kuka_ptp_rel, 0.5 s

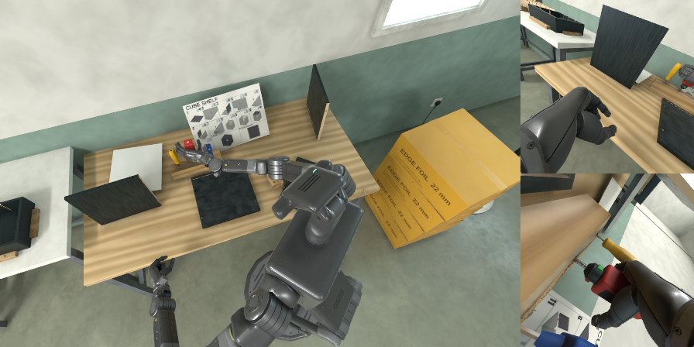R joints 49 15 -53 43 -69 -25 29, 753 -243 918, 78 -63 -5, 63 78 -2, 81, tips 15 -1 124, 21 95 125, 4 95 125, -13 95 121, -28 104 102. L joints 39 64 -74 92 14 4 117, 486 248 855, 17 -80 -58, -98 -21 0, 9, tips 15 -30 125, 15 -63 126, 7 -44 74, -10 -40 66, -21 -39 60. Torso joints 358. Base. Camera -9 274 2033, 28 -43 -86, -85 -52 -2

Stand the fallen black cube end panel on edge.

R: PTP_REL {A1 -10.39, A2 0.01, A3 9.48, A4 17.31, A5 9.63, A6 -3.90, A7 -21.18}
R: GRIP(81.0)
L: PTP_REL {A1 0.68, A2 -0.66, A3 -0.76, A4 2.34, A5 -0.54, A6 -2.74, A7 -0.79}
L: GRIP(9.0)
